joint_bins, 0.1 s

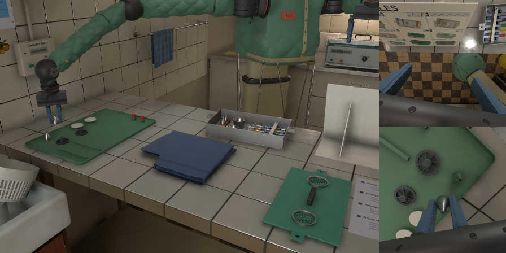R joints 82 95 -114 55 -70 64 -53, 363 -1141 73, 0 -1 -100, 15 -99 1, 24. L joints 93 32 -81 114 -84 98 -151, 657 3 397, 0 0 -100, -81 -59 0, 110. Torso joints 855. Base. Camera 1707 -849 589, -90 18 -40, 20 98 0

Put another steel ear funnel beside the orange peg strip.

127 135 136 144 119 132 144 0 128 128 128 128 128 128 128 255 128 128 128 128
